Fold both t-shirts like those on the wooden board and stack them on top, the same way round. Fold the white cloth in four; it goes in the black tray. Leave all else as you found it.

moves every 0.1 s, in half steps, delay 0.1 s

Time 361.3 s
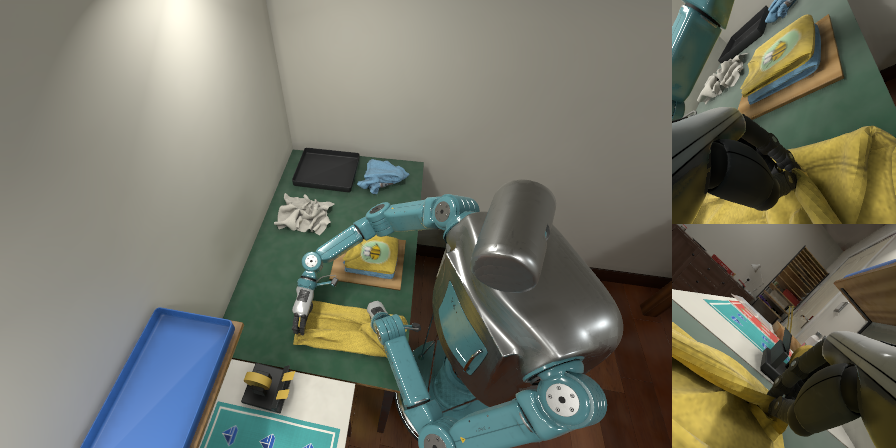C551 R455793368484584448477446419000t515547622i522554625m505553624e526747445 L518791372500600499531499405000t515451621i523443626m505452621e549751282

hold
hold
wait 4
R500500508497500500500 L501504501500502500500
R502502516496500501500 L503506503500504500500
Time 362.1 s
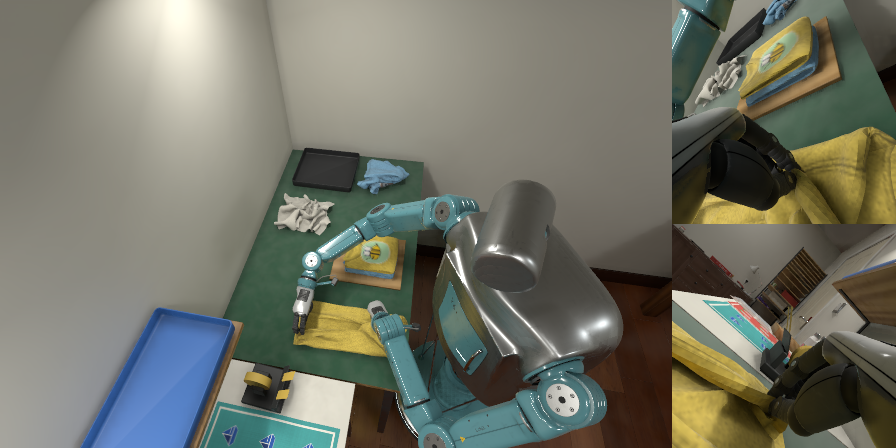C551 R455793368484584448477445420000t515547622i522554625m505553624e526747445 L518791372500600500530499405000t515451621i523443626m505452621e548751282

R503504520496500501500e506498508 L503508506501506501500
R503504520496500501500 L504508507501506501500
R502502521496500501500 L504508507500504500500
R502502518496500501500 L503508506500504500500
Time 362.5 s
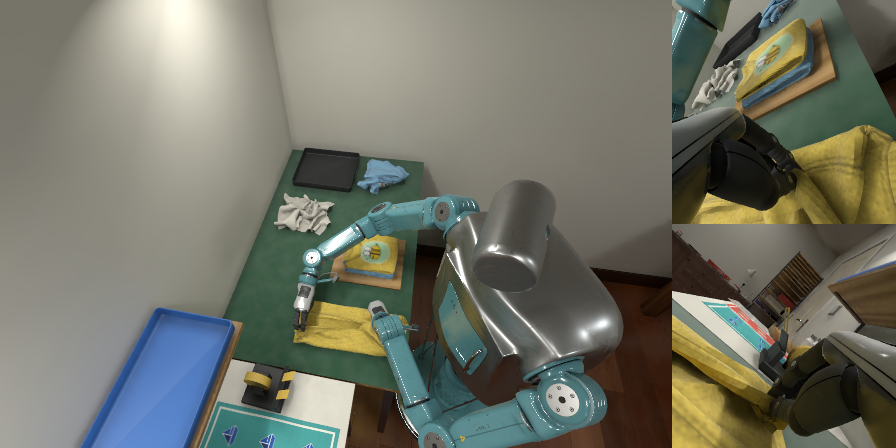C551 R456794372484582445477443421000t515547622i522554625m505553624e528747446 L519792373500600500527500404000t515451621i523443626m505452621e549751282

R500500511
R501502504
hold
hold
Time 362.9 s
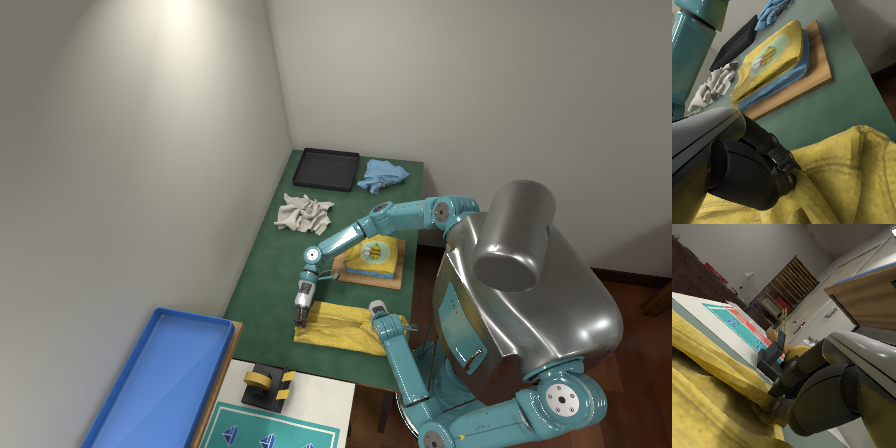C551 R456794374483581444477441422000t515547622i522554625m505553624e529748446 L519793374500600500525500403000t515451621i523443626m505452621e549751283

hold
R500498500t504523488i497480491m500492496 Lt504479488i497523489m500502499
R500496503t502511495i498489495m500497498 Lt502491496i497514494m500498501
R501494504t500491501i499504499m500508500 L501498501t500512502i499499498m499488503
R501494507t500490503i499503500m500505501 L500496503t500513503i500500499m499490504
R501496507t501483503i499508500m500511502 L500492503t500521504i500495499m499488504
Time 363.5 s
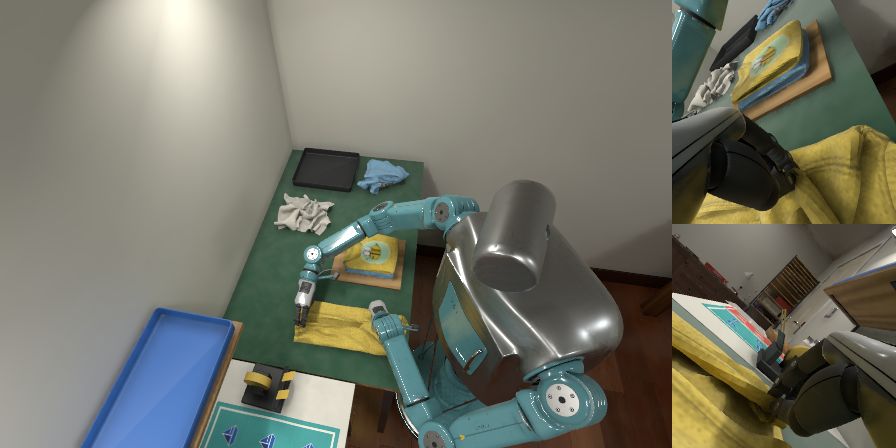C551 R456793375483581444477441422000t514546622i522556625m504553624e529747447 L519793374500600500525500403000t515451621i521441626m505451621e549751283

R501496510t501483502i499511501m500509501 L500490503t500514503i500497500m500495502
R501494513t500490500i499508500 L500486503t500511501i500493500m500492500
R503490514t500496500i500504500 L500484503t500507500i500493500m500492500e489490500
R504488516 L500478503m500493500
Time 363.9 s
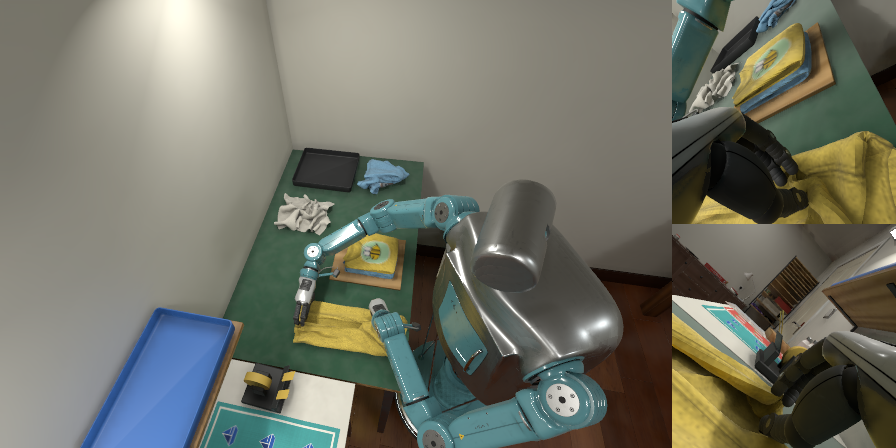C551 R456792377483581444478441422023t515527624i521566625m504565625e530747449 L519791374500600500525500403017t515471625i521438625m504439625e548751284

R503486514 L501478501t500502500
R501490510 L500484500
hold
hold
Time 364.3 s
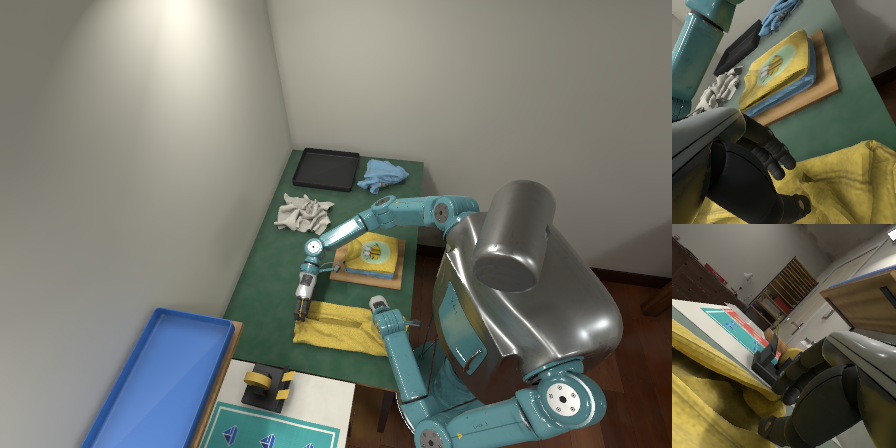C551 R457790380483581444477441422024t515527624i521567625m504566625e531745451 L519787375500600500525500403028t515475624i521432625m504432625e546749283

hold
hold
hold
R499490501506502497500 L500492497
R500478506514504494500 L497482492500502500500t500499500i500501500
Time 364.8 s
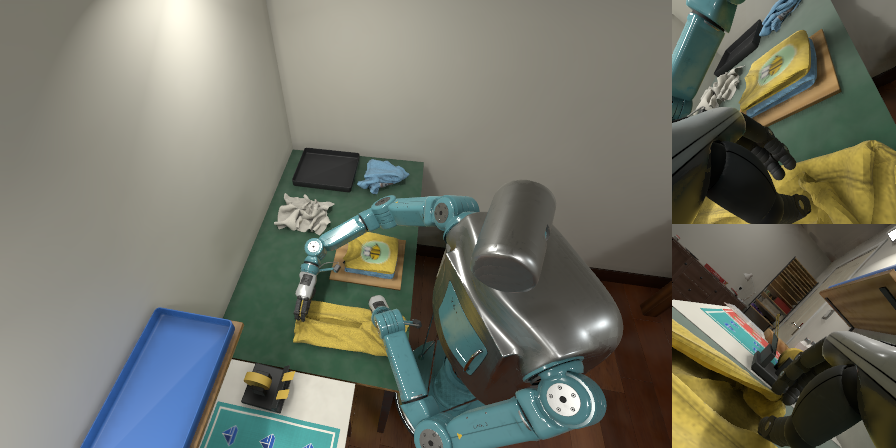C551 R457790380483581444477442422024t515527624i521567625m504566625e531745451 L519787375500600500525500403028t515475625i521432625m504432625e546749283

R504464510521506493500 L493470484
R506456514524508490500 L489466477500502500500m500501500
R506452517524508490500 L486464472t500499500
R507454518524510490500 L483462469501502499500
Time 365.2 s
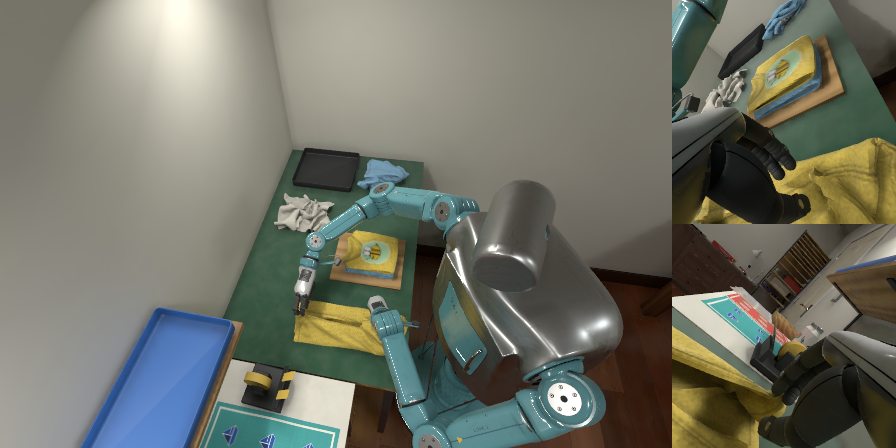C551 R458782383486590458470456416024t515527624i521567625m504566625e529736458 L518781371499600500524500403027t515474625i521433625m504432625e544746281

R514456523521512490500 L480464463
R521454527518514490500 L477466458
R531454528517514491500 L473468453500500500500
R538456527516514490500 L469466449503500500500
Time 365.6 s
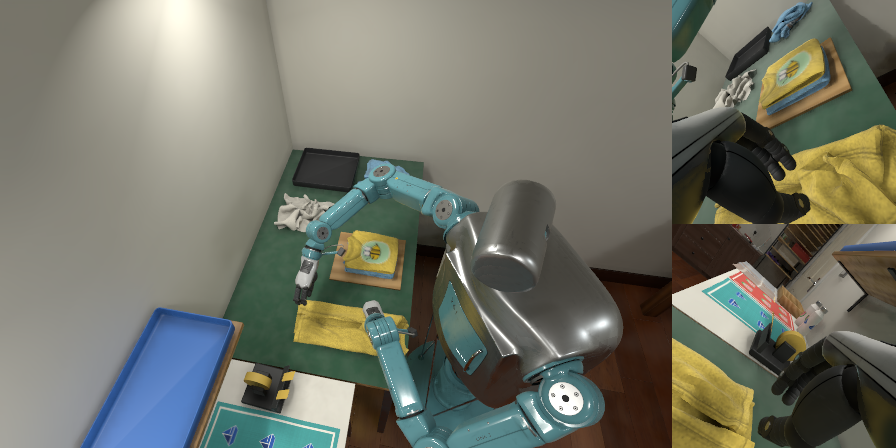C551 R461773389489596473460471413024t515527624i521567625m504566625e529723466 L513773363500600501523501403026t515474625i521433625m504433625e543743275

R547456529516516490500 L464468442
R554458531517516489500 L461470437501500501500t500499500i500501500m500501500
R557460531516514490500 L460472438t500496499
R552464529514512491500 L463476441t500499500
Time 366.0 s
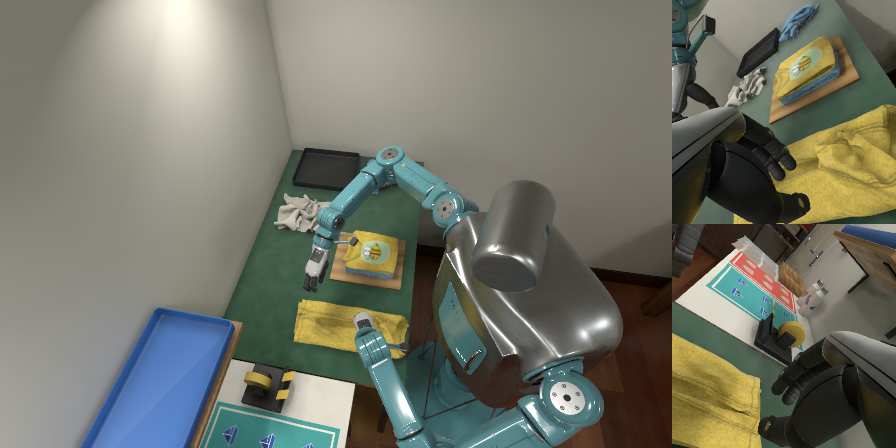C551 R472764395493599486449485415024t515527624i521567625m504566625e534711473 L506766351499600503523503403025t515473624i521433625m504433625e543738266

R543472525510508493500 L469482452501500499500
R531482517508506494500 L477488466
R517490508 L487494482t500501500
R506496503
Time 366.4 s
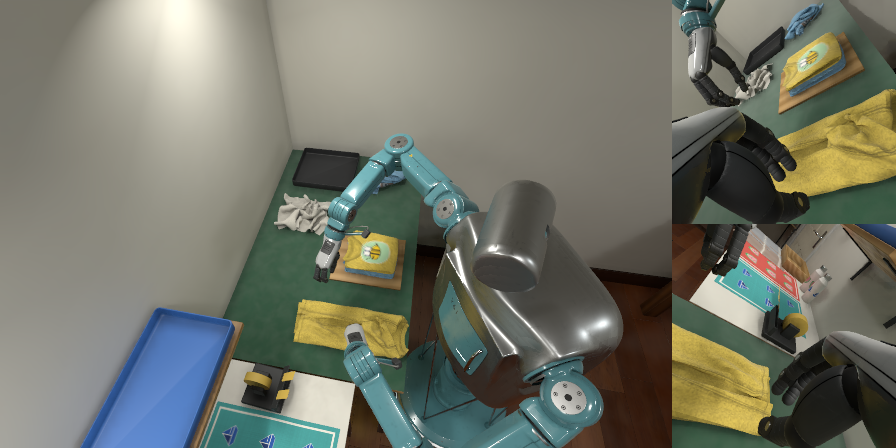C551 R480759400496600494443493418024t515527624i521567625m504566625e540702478 L500763342500600504523503403024t515472624i521434625m504434625e543735261

L499500499
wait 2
B499500496
B496502485
B493503470
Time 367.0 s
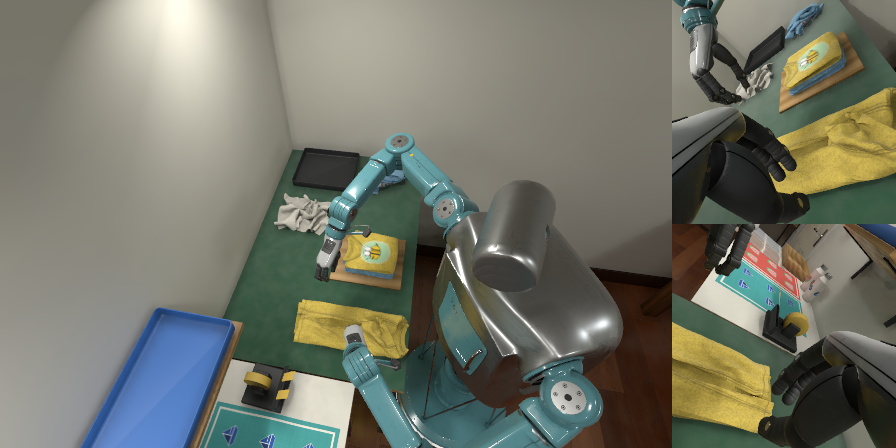C551 R480759401496600494443493418024t515527624i521567625m504566625e541702478 L500763342500600503523503403024t515473624i521434625m504434625e543735260

B489505455
B486507444
B484508436
B483508432
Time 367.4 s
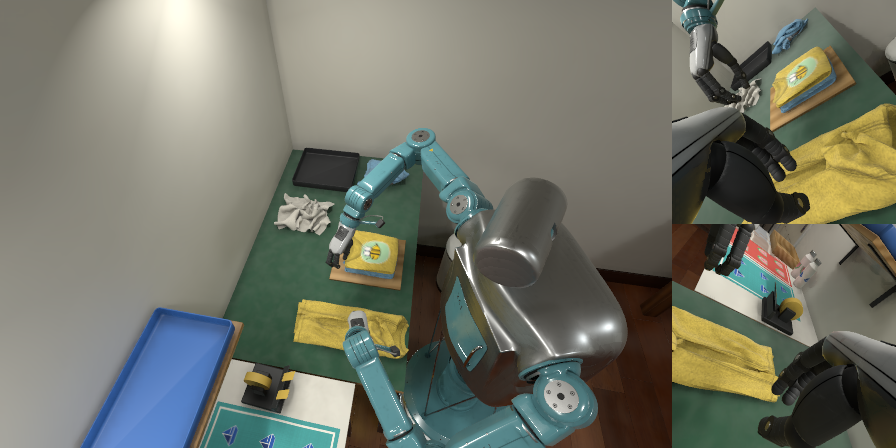C551 R492759415496600495433493426024t515527624i521567625m504566625e562702484 L504763354500600503510503401024t515473624i521434625m504434625e536735268

B484508432
B485507436
B487506444
L500500500501500501500 B489505456
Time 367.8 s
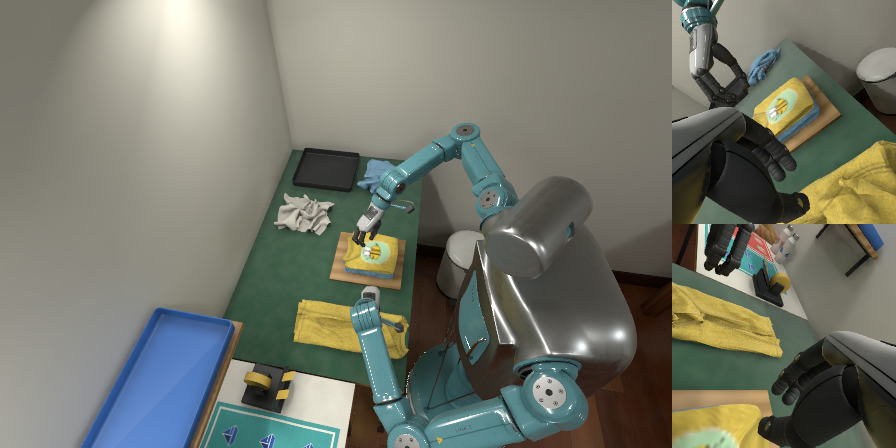C551 R515759434495600496419493441024t515527624i521567625m504566625e597701487 L514763372501600503490503401024t515473624i521434625m504434625e528735281

B492504470
L499500499 B496502485
hold
hold
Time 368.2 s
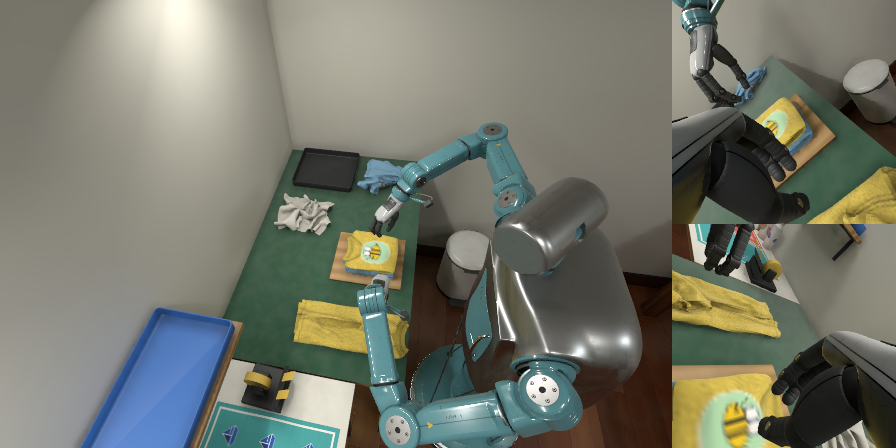C551 R527759442494600496414493450024t515527624i521567625m504566625e615701486 L520763380501600504480504402024t515473624i521434625m504434625e525735288

hold
hold
R500502483500498500500 L501502490500496500500
R500508463500494500500 L498504479500490500500
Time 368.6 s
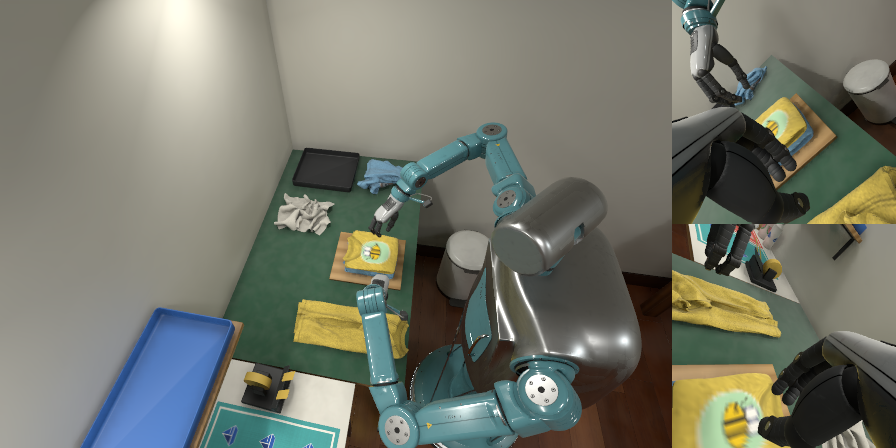C551 R527759442494600496414493449024t515527624i521567625m504566625e614702486 L520763380501600504480504402024t515473624i521434625m504434625e525735288

R498510442501490499500 L500506466500484500500
R500512429501488499500 L498508459500482500500
R498512422500486500500 L500510455500480500500
R498514422500486500500 L500510455500480500500
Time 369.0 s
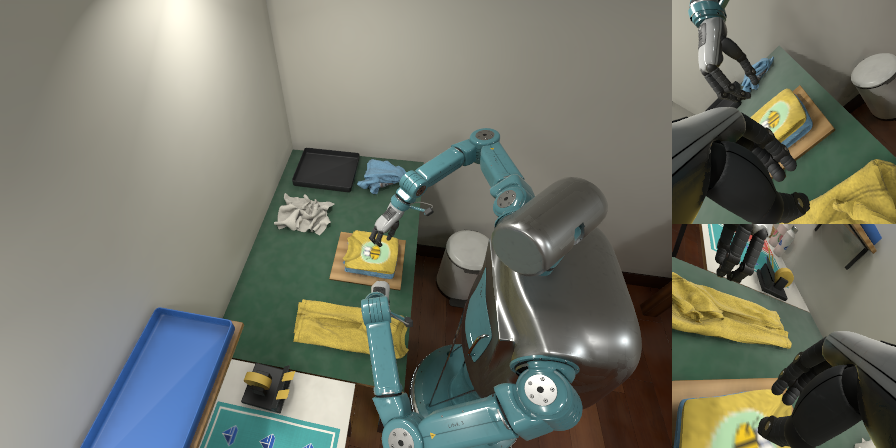C551 R527761431495600497417494444024t515527624i521567625m504566625e609708486 L520764373500600504490504401024t515473624i521434625m504434625e527736280

R498514422501486499500 L500508455500480500500
R500514424501486499500 L498508456500480500500
R500514424500486500500 L498508456499480499500
R498514422500486500500 L500510455499480499500
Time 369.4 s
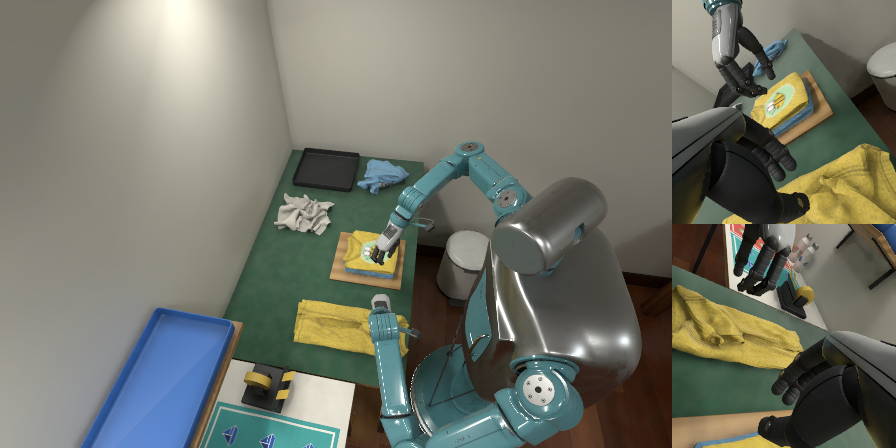C551 R527764415496600497423495436024t515527624i521567625m504566625e599718482 L519766364499600504505504400024t515473624i521434625m504434625e531738270

R498514422501486499500 L500510455500480500500
R498514425501488499500 L498508456500480500500
R500514429501488499500 L498508459500480500500
R500512438500490500500 L500508463500482500500
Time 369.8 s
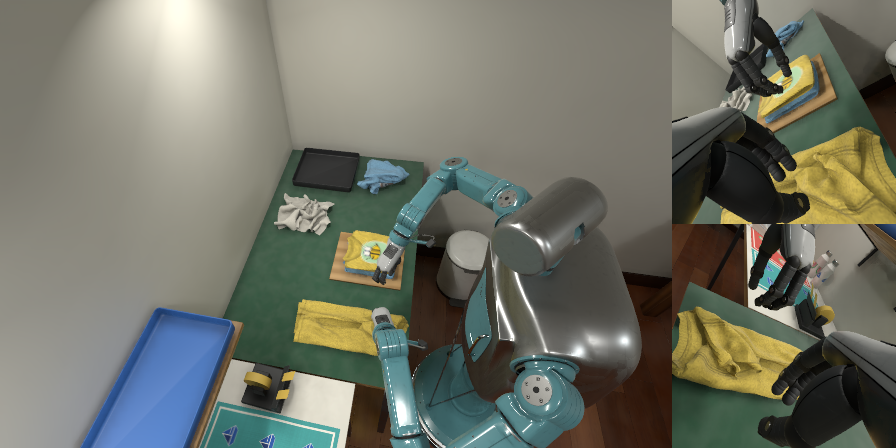C551 R526767399497600497430496429024t515527624i521567625m504566625e587728475 L519767355499600504519504402024t515473624i521434625m504434625e535739261

R498508451500492500500 L500506472500488500500
R498506465500494500500e473510482 L500504480500492500500
R500504480500496500500 L500502489
hold
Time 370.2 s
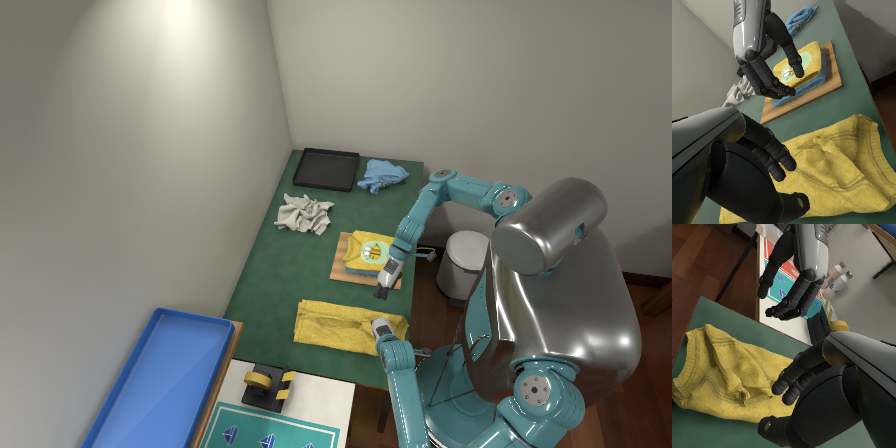C551 R526769388498600498434497425024t515527624i521567625m504566625e579733469 L519769348499600504529504404024t515473624i521434625m504434625e539738255

hold
hold
R507508496500502500500 L506508500500496500500
R514516489499504501500m500501500 L514518500500492500500m500499500
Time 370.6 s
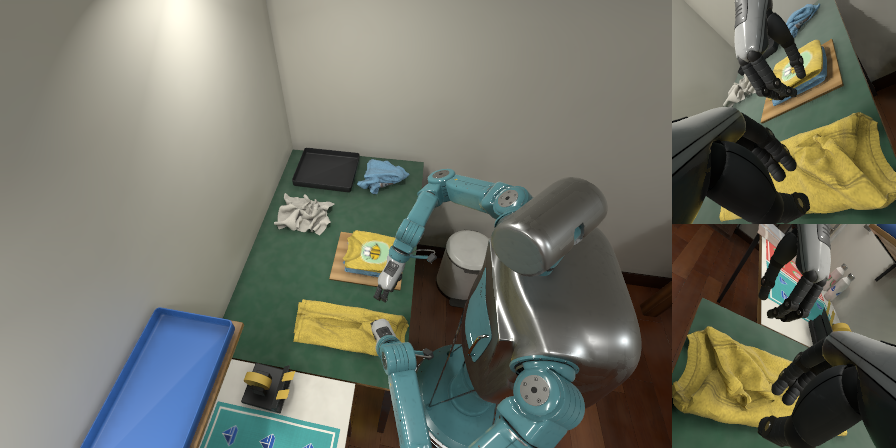C551 R526769387497600497435496424024t515527624i521567625m504566625e579733469 L519769348499600504530504405024t515473624i521434625m504434625e540738254

R523524480499506501500 L524526498501490501500
R527532476499508501500 L528532500501490501500i500499500
R527536476497510500500 L528536500501488501500
R525538477496510501500t500499500i500501500 L527538501503486500500t500501500
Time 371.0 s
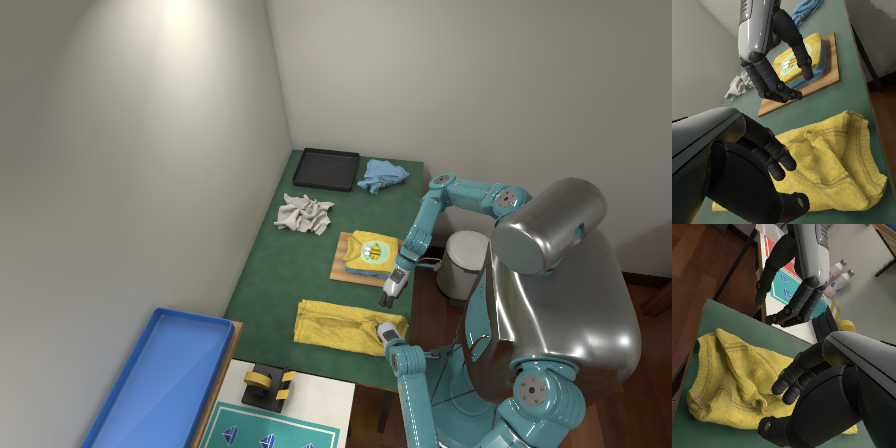C551 R531775383497600497431495428025t515527624i521567625m504567625e581737467 L524775348498600504537505407025t515473624i521433625m504433625e543742253

R523540480497510503500 L527540501503486500500
R523542483499510501500 L525542500501488501500
R523544483499510501500 L524544501503490503500
R521544484499510504500 L521544501503490503500
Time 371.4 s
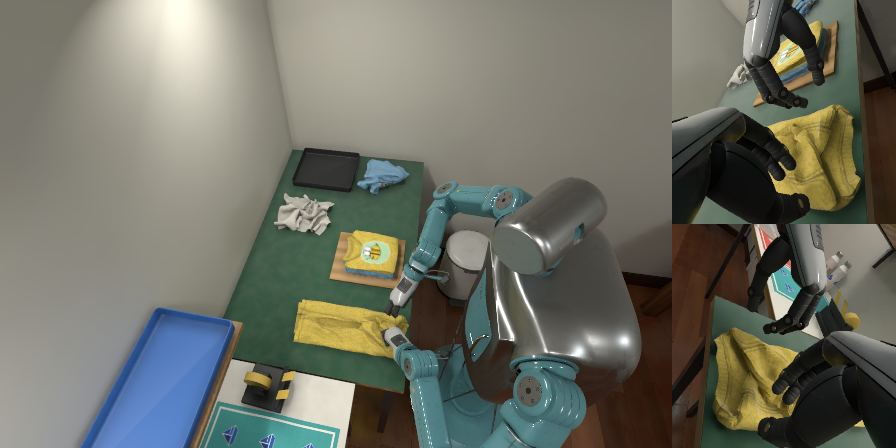C551 R536783379495600495426493433026t515526624i521568625m504567625e586744464 L529783348497600506545506411026t515474624i521433625m504433625e550748252

R514544491 L513544501501492501500
R506540497499504501500 L506540500
R500532500 L500532500500498500500
R500522500 L500524500
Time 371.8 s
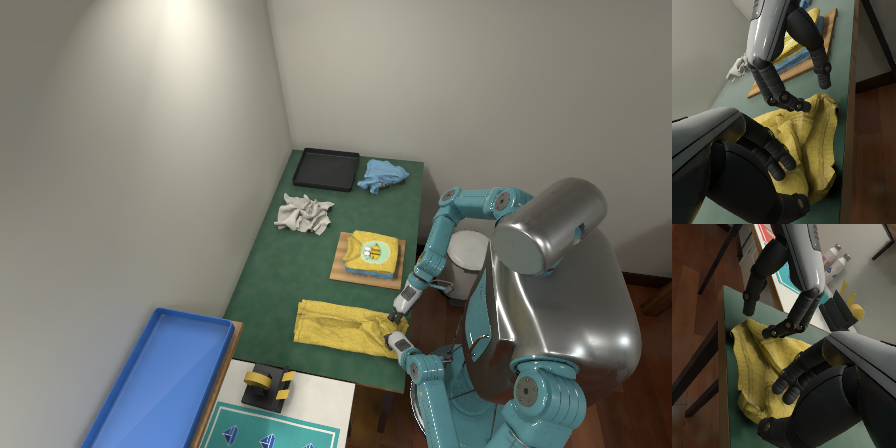C551 R538792377494600494423491437026t515526624i521568625m504567625e591749462 L532792348496600507549508413026t515474624i521433625m504433625e556752252

R500512500
L500504500
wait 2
R500502500 L500502500
R500504500 L500504500
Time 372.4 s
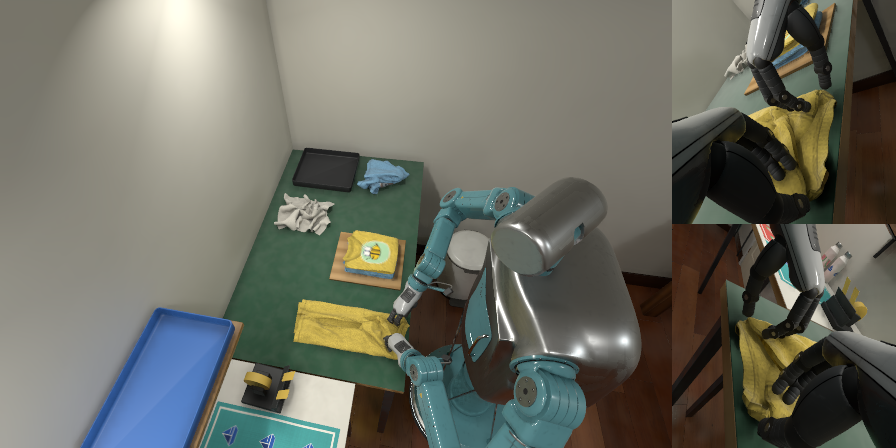C551 R538794377493600494423491437026t515526624i521568625m504567625e592750461 L532794348496600507550508414026t515474624i521433625m504433625e558753252

R500506500 L500506500
R500506500 L500506500
R499506499 L500506500
R499506499 L500506500
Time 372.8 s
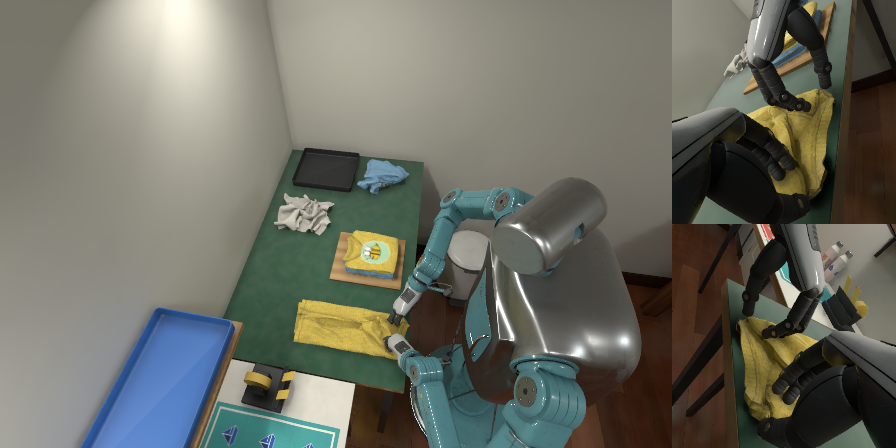C551 R538795377493600494423491437026t515526624i521568625m504567625e592751461 L532795348496600507550508414026t515474624i521433625m504433625e558753252

R500506500 L500506500
R500506500 L499506501
R500506500 L499506501
L500506500
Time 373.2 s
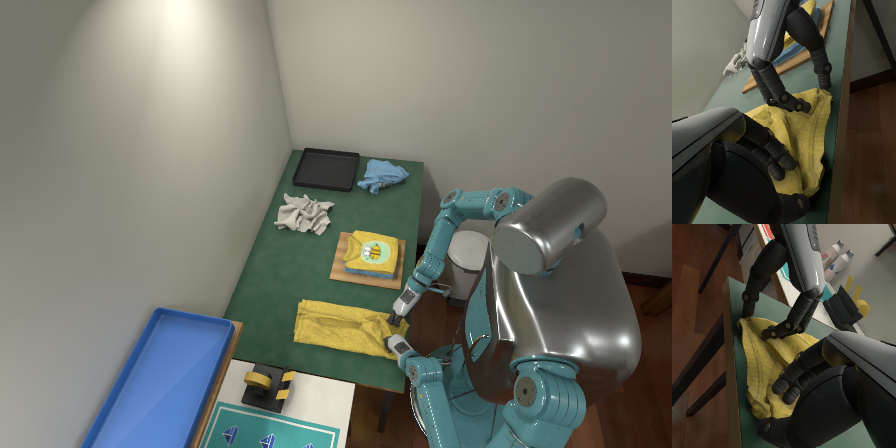C551 R538796377493600494423491437026t515526624i521568625m504567625e593751461 L532797348496600507550508414026t515474624i521433625m504433625e558753252

R500504500 L500508500
R500506500
Li499500501
Lt501500500
Rm499501500 Lm500499501
Rm499501501
Li500499500
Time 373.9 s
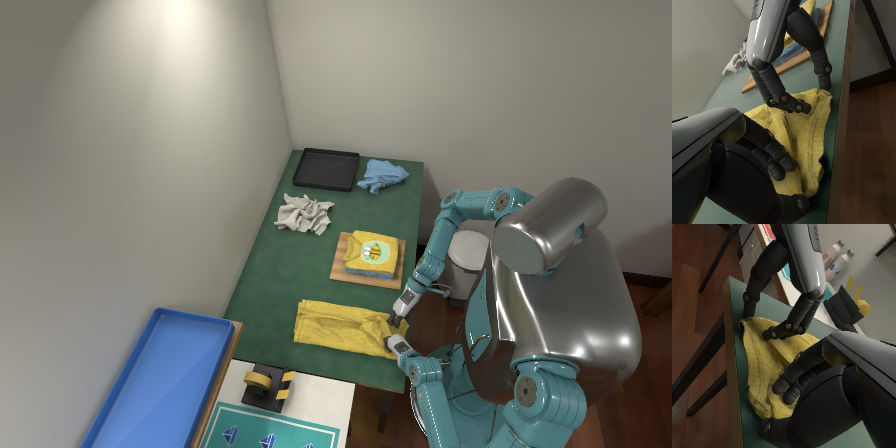C551 R538797377493600494423491436026t515526624i521568625m504567625e593751461 L532797349496600507549508413026t514474624i521433626m504433625e558753253

Rt501500500 Lt502499501
hold
Rt501502500i500498500m500498500 Lt501497500i501501500m500501500
Rt501504499 L500506500t501494499i500505499m500502499
R497506500t501511498i500494499m501496499 Lt501489497i500508498m500504499
R497504500t502517496i500491498m501494498 Li500508498m500504499
Rt502517495i499490497m501494498 Lt501492498
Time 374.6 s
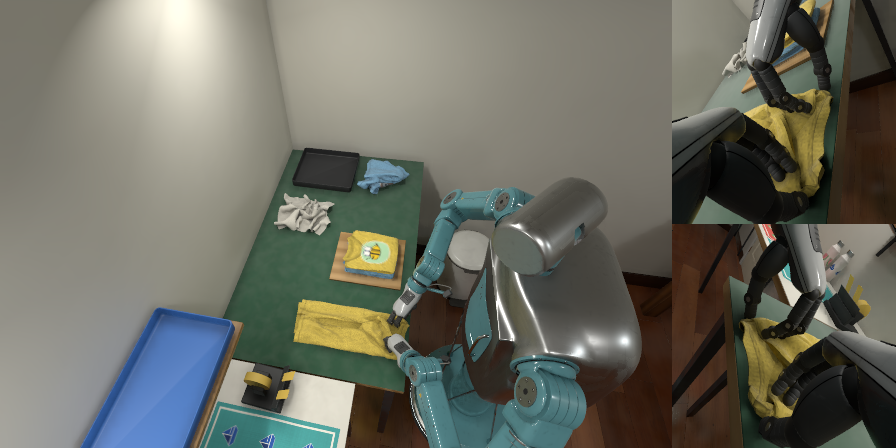C551 R538797377493600494423491436021t515529624i521565625m504566625e593751460 L531797349496600507549508413019t515469624i521437625m504435625e558753253

R500504500t501514495i499490497m500493498 Lt501491497i500507498m500504499
R500506500t500507498i500494498m500496499 L500504500t501493498m500504499
Rt500502500i500497500 L500506500t500496499i500504499
Rt500499501i500499500m500499500 Lt500500501i500501500m500502500
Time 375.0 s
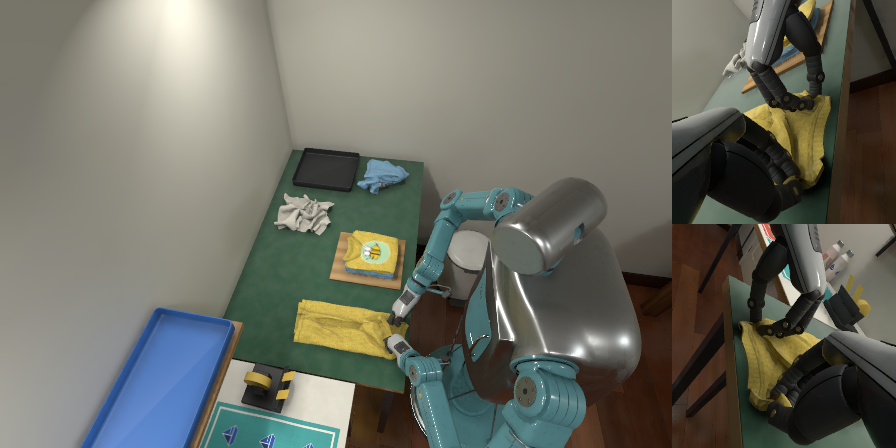C551 R538797377493600494423491437002t516542621i521558623m504560624e593751460 L531797349496600507550508414004t516460621i521443623m504438624e558753253

R501506501t500497502i500500501m500499501 L499506499t500502502i500500501m500501501
Rt500497502i500501501 Lt500503501i500499501
Rt499497501i500502501 Lt499504501
Rt499498501 L500508497
R500506500t500497501 Li500498501
Rt500496501i500502501m500500501 L500508500t500503502i500496502m500500501
Rt500501500 Lt500499500i500498500
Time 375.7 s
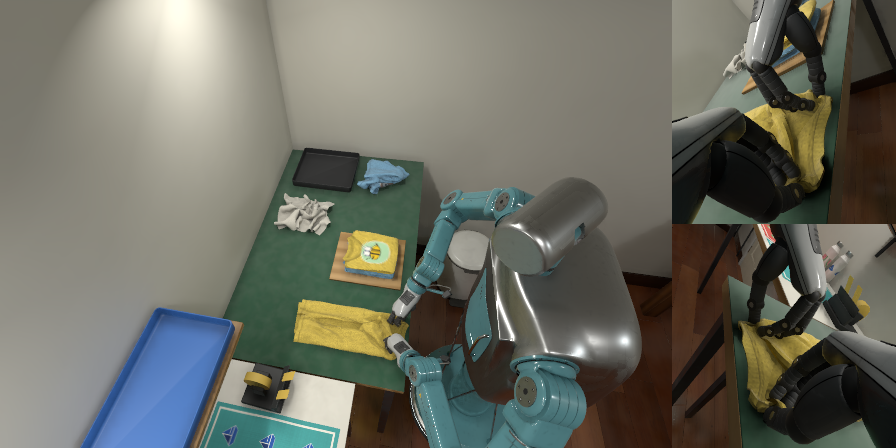C551 R537797376493600494423490437007t515537623i521558624m504560624e593751460 L531797349495600507549509414007t515464623i521444624m504440624e558753253

R500506500t500505499i500499500m500499500 L499506499t501493498i500502499m500502500
Lt501490497i500505499m500503499
Rt500505499i500498500 Lt501490497i500506499
R500504500t501509497i500495498m500497499 L500506500t501485494i499510496m500505498
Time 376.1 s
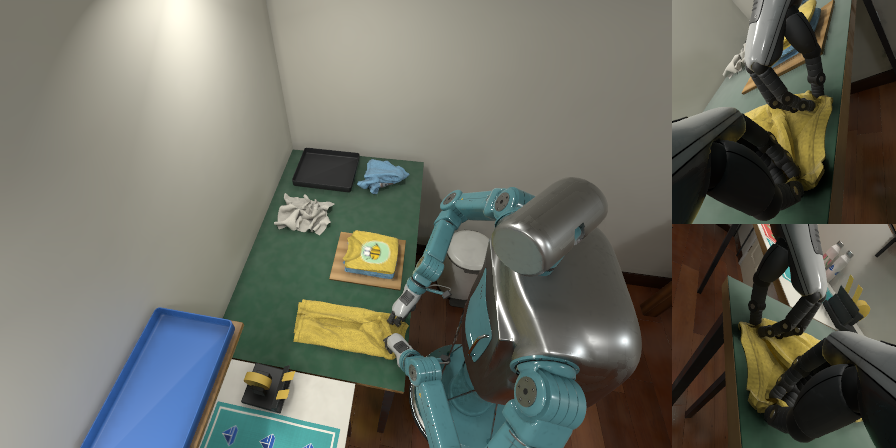C551 R537797376493600494423491437004t516539623i521557624m504559624e592752460 L531797349495600507549509414003t516460622i521444624m504441624e558754253

R499504499t501513495i500492497m500495498 L500508500t502481492i499512495m500507498
R499506499t502519491i500488495m500493497 Lt502478490i499514494m501507497
Rt503523489i499486494m500492497 L497506500t503475488i499516493m501507497
R499504499t504528485i499482492m500491496 Lt503472486i498518492m501508497
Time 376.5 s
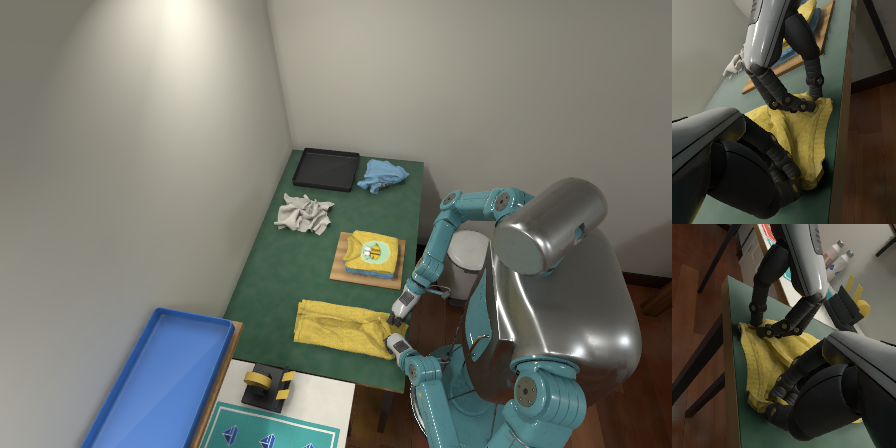C551 R537797376493600494423491437001t516541623i521556624m504558624e592752460 L531797349495600507550508414000t516460622i522445624m504444623e558754253

Rt504529485 L499506501t503471485i498519491m500508497
R499506499i498481491m501491496 Lm500508497
Rt503529484i494482492m501491496 Lt504472485i495518491m500507497
Rt504529484m501490496 L499506499500500500500i499520490
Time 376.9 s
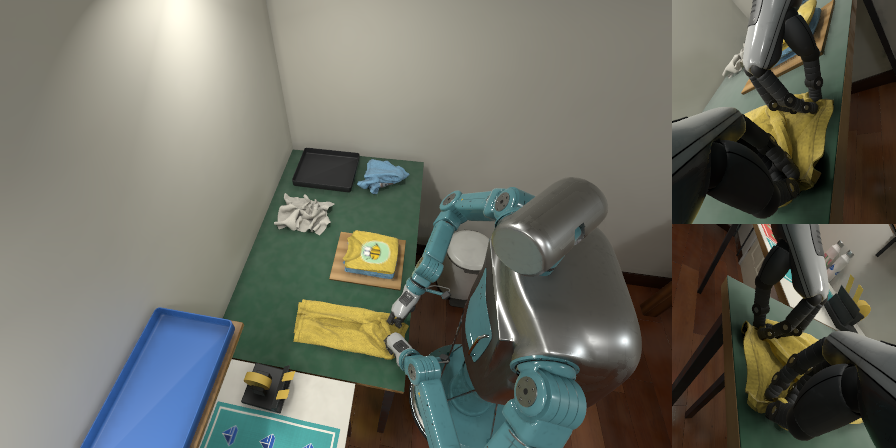C551 R537797376493600494423491437000t515542622i523556624m504556623e592752459 L531797350496600507549508414000t512458622i519445624m504447623e558754254

hold
Ri499480491 L499508499t507472485
hold
Li497520491m500507497
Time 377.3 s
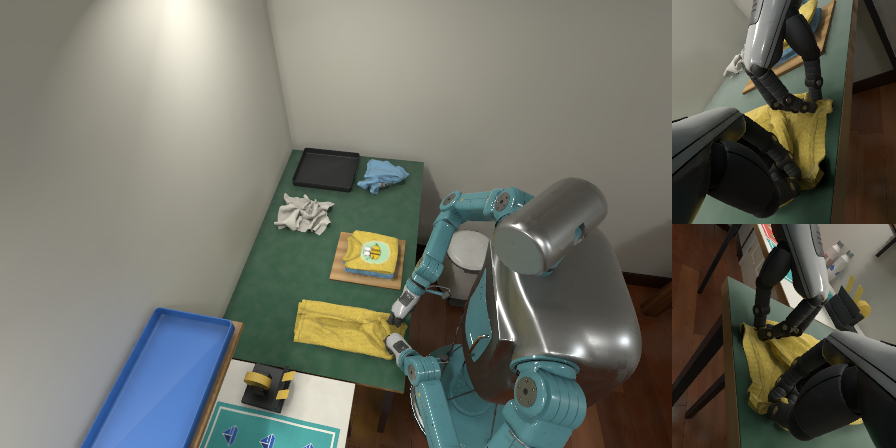C551 R537797376493600494423491437000t515542623i522555624m504555623e592752459 L531797350495600507550509414000t514458622i522446624m505447623e558754254

Rt504530484
hold
Lt506471485i497520490m501507497
Rm500491496
R499500501 L500502500t506470485m500508497
R499492501501500499500 L501494499i497520490m500508496
R497478503503500497500 L500480500497500497500i496521490
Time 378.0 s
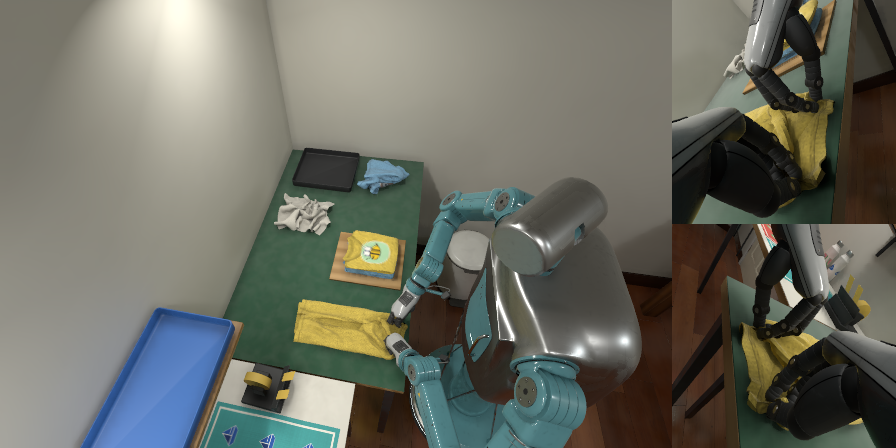C551 R537797376493600494423491437000t515543622i524554624m504555623e592752459 L531797350495600507550509414000t514458622i523446624m505447623e558754254

R496466501 L497468500t506470484m501508496
R493460501501500499500 L494460503499500499500i498522489
R489460503503500497500 L493460501499502499500i497522489
R486462503 L492462503497502497500t506469484m500509496
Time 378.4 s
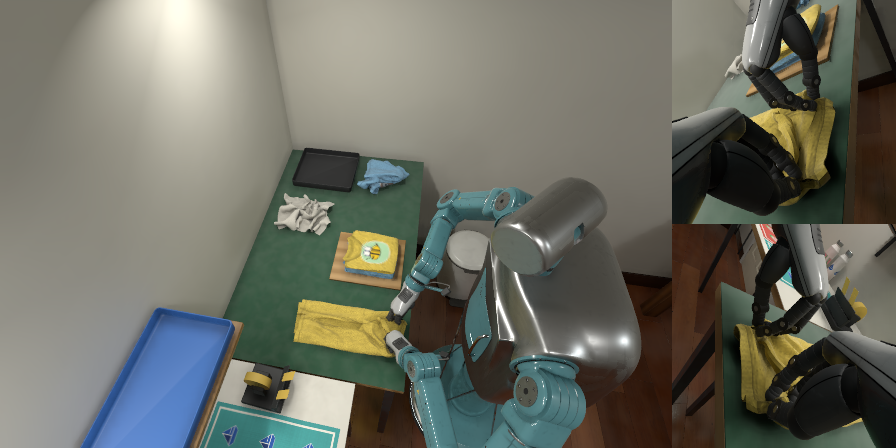C551 R536791376494600495423493436000t515543622i524554624m503555623e589750460 L530791350497600506550507414000t514458623i522446625m505448624e555753254

R486464503503500497500 L490464501
R486466503501500496500 L489466503497500497500
R484468504501500493500 L486468503497502494500t506469483i497523489
R480470506500498492500 L482470504496502493500
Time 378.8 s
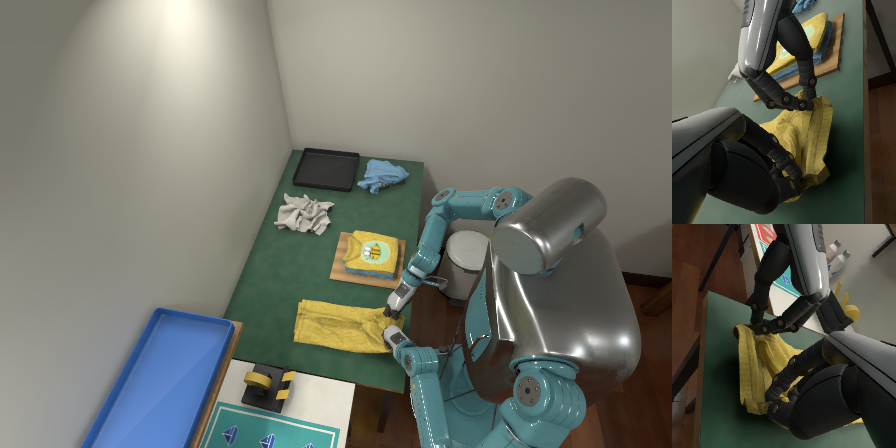C551 R533783377497600497423496436000t515543622i524554624m503555623e583748460 L528784350498600504549505413000t514458623i522446625m504448624e551750256

R477470506500498492500 L479470504494502492500
R473470504500498492500 L476470504496502490500
R472472506501498490500 L472472506497502492500
R468474507500498489500 L469474506497502492500m501509495
